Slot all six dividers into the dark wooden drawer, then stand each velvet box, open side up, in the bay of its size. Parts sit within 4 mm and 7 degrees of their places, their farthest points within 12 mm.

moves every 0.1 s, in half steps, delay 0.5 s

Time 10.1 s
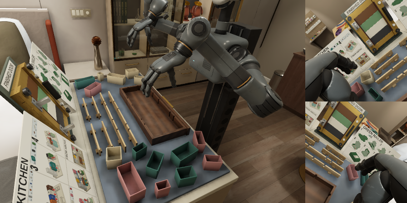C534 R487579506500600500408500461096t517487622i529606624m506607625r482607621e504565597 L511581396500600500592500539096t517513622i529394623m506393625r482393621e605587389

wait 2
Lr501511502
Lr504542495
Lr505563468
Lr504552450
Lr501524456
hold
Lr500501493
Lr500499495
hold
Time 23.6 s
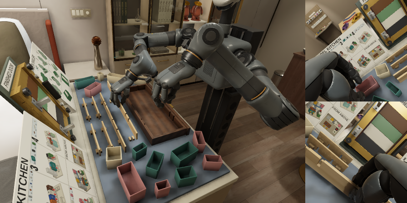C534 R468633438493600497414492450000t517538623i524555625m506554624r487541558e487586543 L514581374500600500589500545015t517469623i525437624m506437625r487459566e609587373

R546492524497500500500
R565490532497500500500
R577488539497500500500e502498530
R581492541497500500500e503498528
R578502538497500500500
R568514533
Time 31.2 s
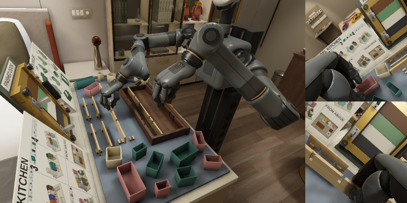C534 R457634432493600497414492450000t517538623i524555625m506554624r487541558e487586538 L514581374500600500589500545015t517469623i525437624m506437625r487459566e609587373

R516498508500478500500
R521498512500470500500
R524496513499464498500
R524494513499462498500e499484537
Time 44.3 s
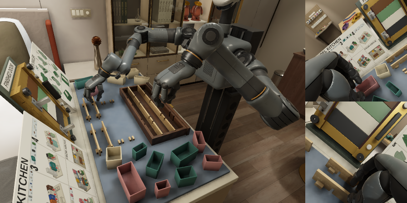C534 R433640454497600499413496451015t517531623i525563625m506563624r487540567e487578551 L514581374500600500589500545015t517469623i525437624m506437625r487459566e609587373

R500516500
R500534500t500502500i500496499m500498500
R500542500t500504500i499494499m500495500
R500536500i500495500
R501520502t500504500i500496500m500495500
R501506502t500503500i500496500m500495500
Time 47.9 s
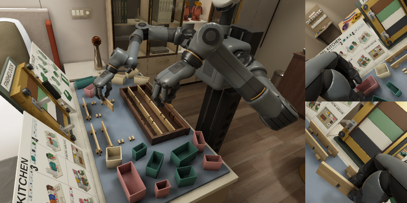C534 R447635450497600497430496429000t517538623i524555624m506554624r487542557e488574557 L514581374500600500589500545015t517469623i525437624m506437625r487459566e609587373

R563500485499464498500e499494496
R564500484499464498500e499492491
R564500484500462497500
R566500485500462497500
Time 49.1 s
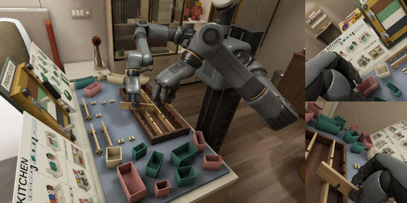C534 R489634440504600495505495400000t517538623i524555624m506554624r487542557e488570555 L514581374500600500589500545015t517469623i525437624m506437625r487459566e609587373

R542500490500476500500
R527498493499484498500
R513500498
R503500500500498500500
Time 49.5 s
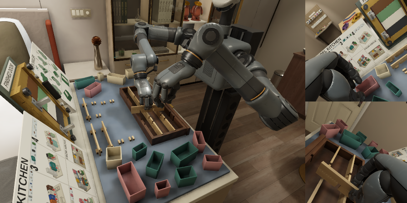C534 R503634437507600496531494405000t517538623i524555624m506554624r487542557e487572549 L514581374500600500589500545015t517469623i525437624m506437625r487459566e609587373

hold
hold
R499504498500500497500
R499508498502500496500
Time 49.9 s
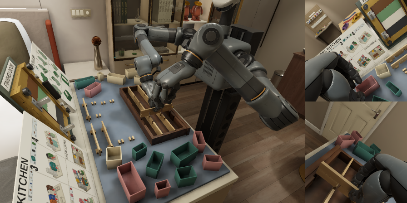C534 R513634434508600498548494413000t517538623i524555624m506554624r487542557e486573543 L514581374500600500589500545015t517469623i525437624m506437625r487459566e609587373

R499512498
R499512498
R497510500
R497508500
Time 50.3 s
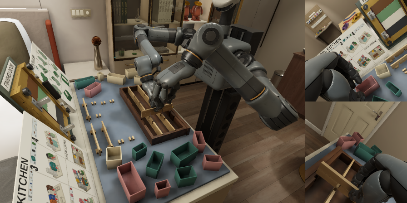C534 R513634434508600498549494413000t517538623i524555624m506554624r487542557e486573543 L514581374500600500589500545015t517469623i525437624m506437625r487459566e609587373

R498512501498500504500
R501518502496500508500
R503526500
R503532500498500504500
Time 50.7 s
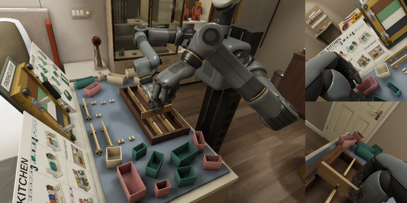C534 R513637434510600499549494413000t517538623i524555624m506554624r487542557e486575542 L514581374500600500589500545015t517469623i525437624m506437625r487459566e609588373

R501534502
R501532502e500508497
R500526500
R500520500t502520492r500501499
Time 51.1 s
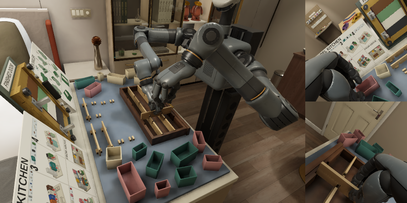C534 R513639434507600497549494413000t517538623i524555624m506554624r487542557e486576542 L514581374499600500589501545015t517469623i525437624m506437625r487459566e609588373

R500510500
hold
L500500497
hold
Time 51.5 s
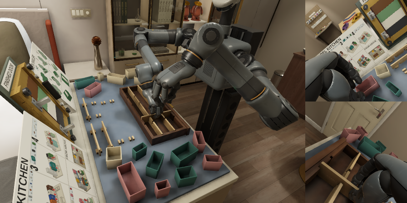C534 R513645434505600496550494413000t517538623i524555624m506554624r487542557e486578542 L514581374500600500589500545015t517469623i525437624m506437625r487459566e609587373

Rt501515494i499491496m500493496 L497502500
R500504500t500505499i500497499m500497499 L488512504
R500500500t500499500i500501500m500501500 L475526510
R500498500t500499500i500501500m500501500 L457542519500502500500
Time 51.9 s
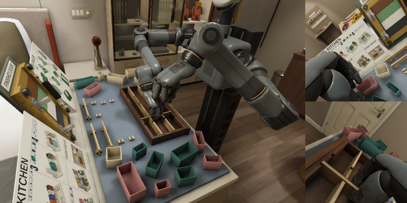C534 R513646434505600496550494413000t517538623i524555624m506554624r486543556e487578542 L514581374499600500589501545015t517469623i525437624m506437625r487459566e609587373

R498490501t500499500i500502500m500502500 L441554527498502501500
R500468500t500498500i500502500m500502500 L433564533500502503500
R497446502500502500500i500502500m500502500 L431568534500502503500
R482450516500510500500t500496500i500505500m500506500r500499503 L433568533500502503500
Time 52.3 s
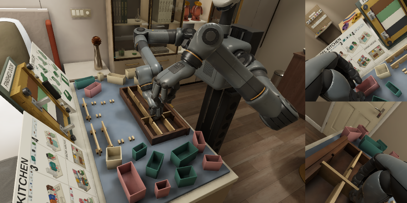C534 R513646434505600496550494413001t517538623i524555624m506554624r486543556e487578542 L514582374499600500589501545015t517469623i525437624m506437625r487459566e608588373

R463464531501520502500r500499505 L431570534500504503500
R442478546501530502500r500499505e507470561 L428570534
R431486554500536500500r500499505e512472568 L427570535500502503500
R426492558502538499500r500499505 L428568534498502504500
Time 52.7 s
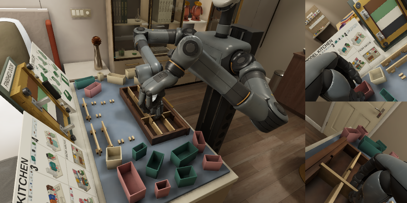C534 R513644434505600496550494413006t516535623i524558624m506557624r486543556e486577542 L502593380499600500590501544015t517469623i525437624m506437625r487459566e601592374

R426494558503540500500r500499504 L430570533
R427494557501538502500r500499503 L430570533500502503500
R429494555501538502500 L433570530500502503500
R427492557503538500500 L438570527500502503500
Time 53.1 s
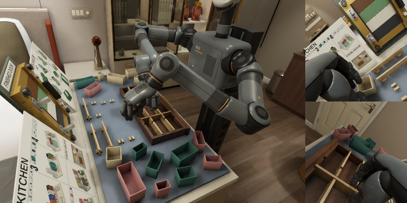C534 R505635440503600496537495407014t516531623i525562624m506562624r487542561e487571551 L487608386498600499591502542015t517469623i525437624m506437625r487459566e591598378

R427494557503538500500 L446566524500502503500
R426492555501538502500 L463552517
R429492555501538502500e522486538 L481536508
R429494555503538500500 L494518502
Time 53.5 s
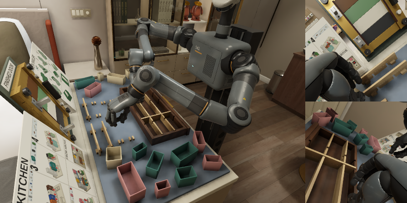C534 R489634452502600496509496401015t516531623i525563625m506563624r487540566e491568566 L471623394497600499591503541015t517469623i525437624m506437625r487459566e580604384

R429492555503538500500 L500506500
R426494558503540500500
R426494558503538500500
R426494558502538499500 L498500501
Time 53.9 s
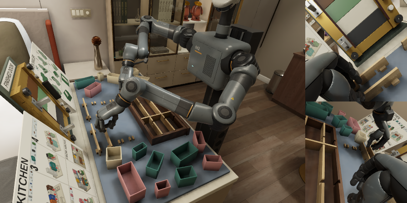C534 R473632465501600497481497402015t516531623i525563625m506563624r487540566e495566576 L459636399496600498592504539015t517469623i525437624m506437625r487459566e572608391

R427492557500538500500
R427494557501538502500
R426492555503538500500e503492500
R431492552503536500500
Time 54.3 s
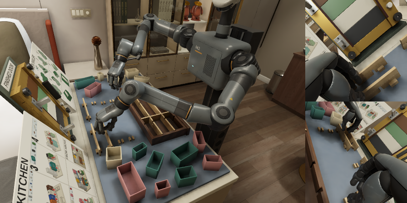C534 R458631477500600498453499412015t516531623i525563625m506563624r487540566e499564582 L459639399496600498592505539015t517469623i525437624m506437625r487459566e572609391

R436492548503534500500
R452496539502526499500
R467498526500518500500
R484498512
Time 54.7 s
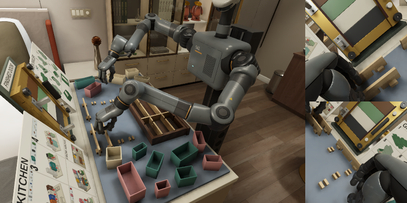C534 R442629489500600499430499429015t516531623i525563625m506563624r487540566e502564585 L458639399496600498592505539015t517469623i525437624m506437625r487459566e571609392

hold
hold
hold
R501500502
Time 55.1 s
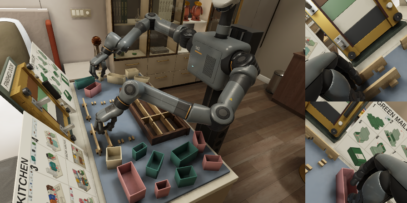C534 R428628500501600501415501447015t516531623i525563625m506563624r487540566e501563585 L458639399496600498592505539015t517469623i525437624m506437625r487459566e571609392

hold
Re499492498 L501508502e504494502
L501522502
L501534502t500496500i500504500m500505500
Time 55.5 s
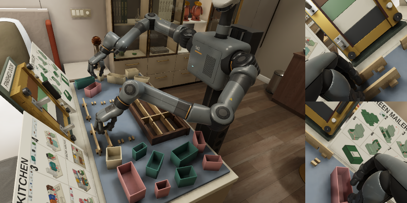C534 R426628501500600501413501451015t516531623i525563625m506563624r487540566e501564585 L458639399496600498592505539015t517469623i525437624m506437625r487459566e571609392

L501538502500502500500
L498528501t500496500i500505500m500505500
L498512501498500501500t500496500i500505500m500505500
Lt500496500i500505500m500505500
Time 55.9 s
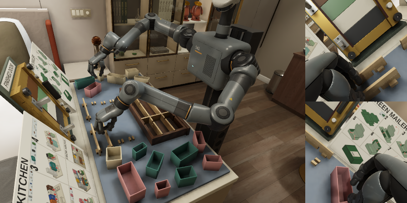C534 R426628501500600501413501450015t516531623i525563625m506563624r487540566e501563585 L458639399496600498592505539015t517469623i525437624m506437625r487459566e572609392

Lt500496500i500505500m500505500
Lt500496499i500502499m500502499
Lt501487495i500506497m500505496r500500498
L500498500t502479491i499509495m500509494r500500497
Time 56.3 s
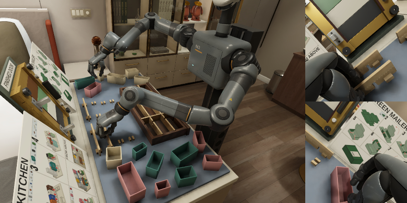C534 R426628501500600501413500450015t516531623i525563625m506563624r487540566e501562585 L458646400496600498592505538007t517465623i525441625m506442625r487459566e572611393

L500490500t503478490i499511495m500510494
L500476500t503479491r500500497
L500464500m500511495r500500497
L500456500
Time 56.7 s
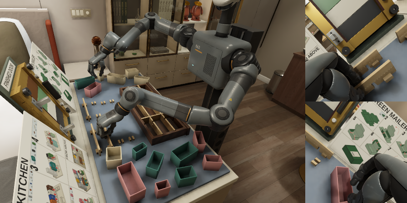C534 R426628501500600501413500450015t516531623i525563625m506563624r487540566e501562585 L458646400495600497592505539003t517464624i524444625m506445625r487459566e572611393

L500450500r500500497
L500452500
L500462500
L502476499r500499498
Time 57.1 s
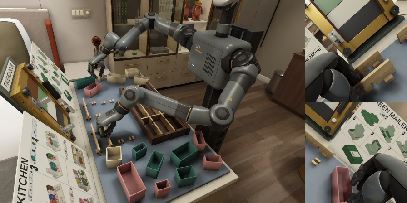C534 R426628501500600501413500450015t516531623i525563625m506563624r487540566e501562585 L458644400495600497592505539000t517462623i524444624m506445624r487459563e572610393

L502490499
hold
Lr500499498
hold
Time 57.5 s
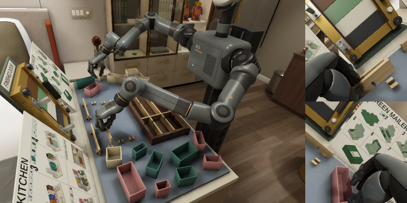C534 R426628501500600501413500450015t516531623i525563625m506563624r487540566e501562585 L458634400495600497592505539000t517462623i524444624m506446624r487459560e571607392

L503498505500504500500
L509498513500510500500
L516498523500518500500
L524500537500526500500
L530498545500532500500
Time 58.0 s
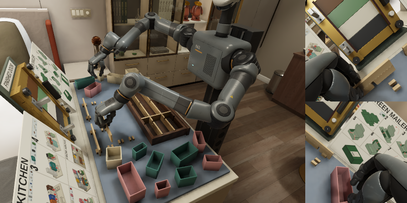C534 R426628501500600501413500450015t516531623i525563625m506563624r487540566e501562585 L458631400495600497592505539000t517462623i524444624m506446624r487458557e570606391

L532498548501536502500
L533498550503536500500e527498483
L533498550502536499500
L534498552500538500500
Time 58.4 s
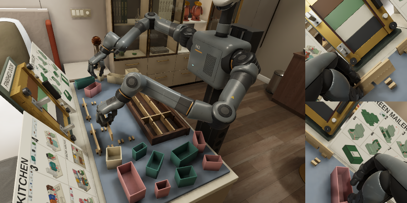C534 R426628501500600501413500450015t516531623i525563625m506563624r487540566e501562585 L459631402495600497594505534000t517462623i524444624m506446624r486457556e572607390

L534498552501538502500
L533496550503536500500
L533498550502536499500
L533498550502538499500
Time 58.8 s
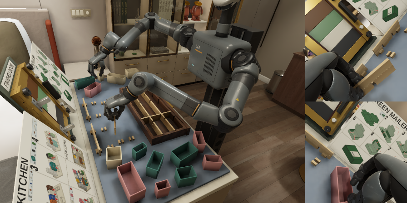C534 R426628501500600501413500450015t516531623i525563625m506563624r487540566e501562585 L466631413494600499600506507000t517462623i524444624m506446624r486457556e578607387

L533498550502538499500
L533498550502538499500
L533498550501536502500
L533498550501536502500
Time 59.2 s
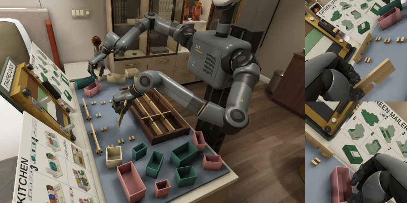C534 R426628501500600501413500450015t516531623i525563625m506563624r487540566e501562585 L474631424494600501598506480000t517462623i524444624m506446624r486457556e582607385

L534498552502538499500
L534498552502538499500
L532498551502536499500
L532498551502536499500
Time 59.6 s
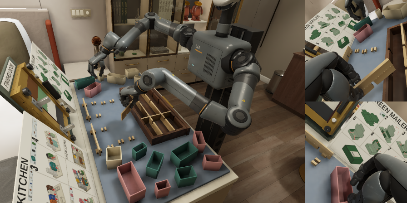C534 R426628501500600501413500450015t516531623i525563625m506563624r487540566e501562585 L481630435495600503588506453000t517462623i524444624m506446624r486457556e583607384

L533498550502538499500
L532500548502536499500
L530504545503534500500
L525510539500528500500
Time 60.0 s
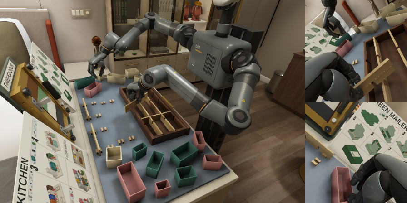C534 R426628501500600501413500450015t516531623i525563625m506563624r487540566e501562585 L488630446495600505572507431000t517462623i524444624m506446624r486457556e583607385

L517518527500518500500
L509516513500510500500
hold
L500502500
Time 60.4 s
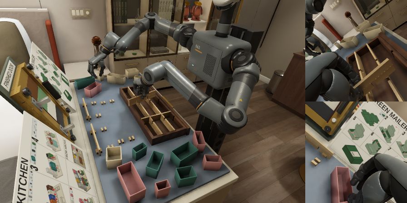C534 R426628501500600501413500450015t516531623i525563625m506563624r487540566e501562585 L495630457497600507551507414000t517462623i524444624m506446624r486457556e580607386

L500500500
hold
L500502500502500499500
L500506500502500496500
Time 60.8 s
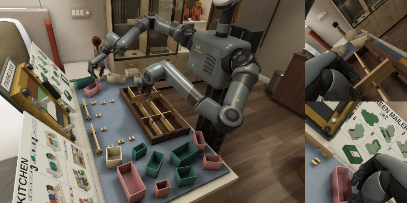C534 R426628501500600501413500450015t516531623i525563625m506563624r487540566e501562585 L499633463498600507537507407000t517462623i524444624m506446624r486457556e578609388

L500510500502500496500
L500512500
L499512498
L496510498
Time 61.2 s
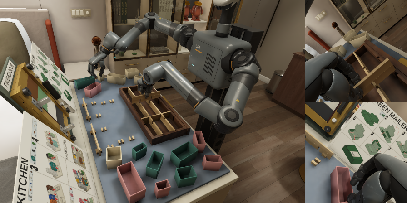C534 R426628501500600501413500450015t516531623i525563625m506563624r487540566e501562585 L499633463498600507537507407000t517462623i524444624m506446624r486457556e578609388

L497510500500500503500
L500514500497500507500
L503522500497500507500
L503530500498500504500
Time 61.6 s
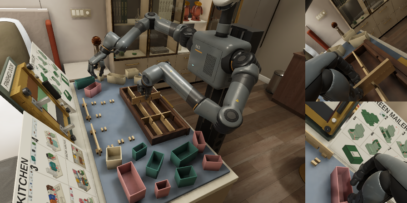C534 R426628501500600501413500450015t516531623i525563625m506563624r487540566e501562585 L499635463500600508537508407000t517462623i524444624m506446624r486457556e578610388

L503534500
L503536500498500501500
L501530502
L501524502
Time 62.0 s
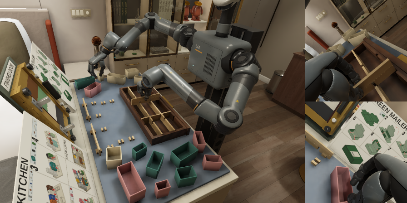C534 R426628501500600501413500450015t516531623i525563625m506563624r487540566e501562585 L498637463499600508536508407000t517462623i524444624m506446624r486457556e579611388

L500514500
hold
L500510500
hold
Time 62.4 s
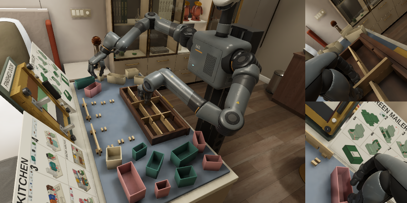C534 R426628501500600501413500450015t516531623i525563625m506563624r487540566e501562585 L499643463496600506536508407000t517462623i524444624m506446624r486457556e581613389

hold
L500506500t502489496i500506498m500505497
L500502500t500501500i500501500m500501500
L500500500i500499500m500499500
L500492500t500501500i500498500m500498500
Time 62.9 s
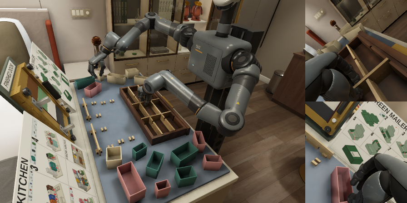C534 R426628501500600501413500450015t516531623i525563625m506563624r487540566e501562585 L499645463495600506536508407000t517462623i524444624m506446624r486457556e582614389

L500468500t500501500i500498500m500498500
L497446500500498500500t500499500i500500499m500500499
L485448496502490499500t500504500i500496500m500494500r500501502
R499500498 L470466492500482497500r500501505
L453484489501474494500i500496501r500503506
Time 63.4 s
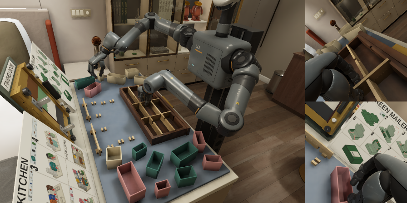C534 R426628501500600501413500450015t516531623i525563625m506563624r487540566e501562585 L499645463496600506536507407004t517464623i524443624m506445625r486457556e582614389

L442492487502466496500r500502506
R500500500 L439498487502464496500i500499500m500499500r500501505
L442500487502464496500i500499500r500499504
L441500486502464496500
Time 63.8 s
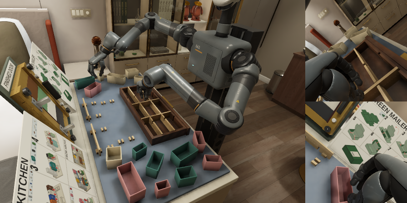C534 R426628501500600501413500450015t516531623i525563625m506563624r487540566e501562585 L497636462496600506541508409009t517466623i525441624m506441624r487458557e579611388

L439500487503464498500
R501500502 L439500487503464498500r500500501
L439500487503464498500
L440500489503464498500
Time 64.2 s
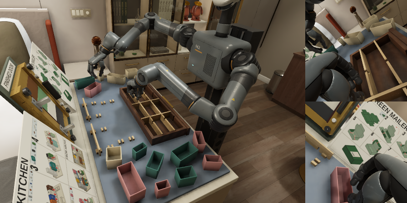C534 R426628501500600501413500450015t516531623i525563625m506563624r487540566e501563584 L485634460498600507562507422014t517468623i525438624m506438624r487460565e574609391

R500500500 L442502487503464498500
L441500486502464499500
L441500486502464499500
L439500487504464499500
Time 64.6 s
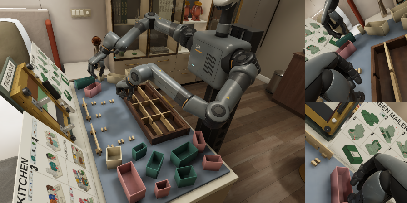C534 R426628501500600501413500450015t516531623i525563625m506563624r487540566e501562584 L471634457499600509581506441015t517468623i525437625m506437624r487459567e569609395

L441502486504464499500
L442500487504464499500
L442500487504464499500
L442500487503464500500
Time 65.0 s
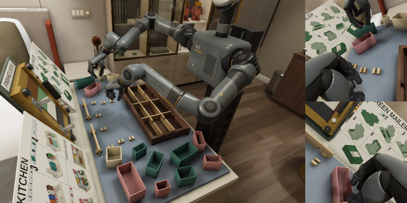C534 R426628501500600501413500450015t516531623i525563625m506563624r487540566e501562585 L459634454498599511593505465015t517468623i525437625m506437624r487460567e562609400

L441502486503464500500
L439500487504464502500
L439500487504464502500
L445504488504466502500
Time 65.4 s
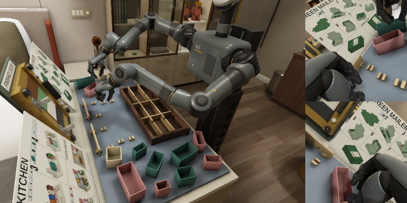C534 R426628501500600501413500450015t516531623i525563625m506563624r487540566e501562584 L446634451496599515600505491015t517468623i525437625m506437624r487460567e555607407

L450508489504470502500
L463514492503478500500
L477516495501486502500
L490512497
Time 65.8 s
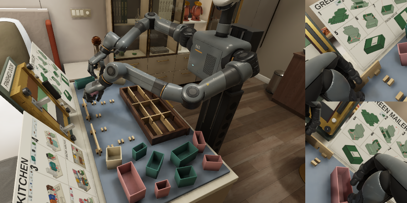C534 R426628501500600501413500450015t516531623i525563625m506563624r487540566e501562584 L432634448492598516598505518015t517468623i525437625m506437624r487460567e548603417

L498506497
L500500497500498500500
hold
R500500500
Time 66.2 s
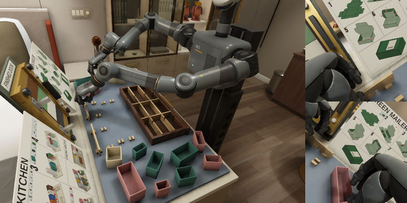C534 R426628501500600501413500450015t516531623i525563625m506563624r487540566e501562584 L423637446489598517593504537015t517468623i525437625m506437624r487460567e541597429

L501502502
L501518502
L500534500t500499500i500502500m500502500
L500542500t500497500i500505500m500505500
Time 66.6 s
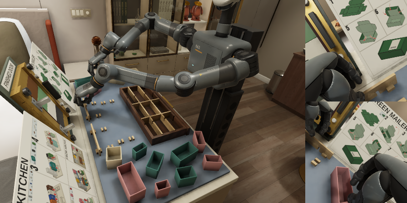C534 R426628501500600501413500450015t516531623i525563625m506563624r487540566e501562584 L422638446488598517592504539015t517468623i525437625m506437624r487460567e541597431

L498538501
L500522500t500497501i500505500m500505500
Lt500497501i500505500m500505500
Lt500496500i500505500m500505500
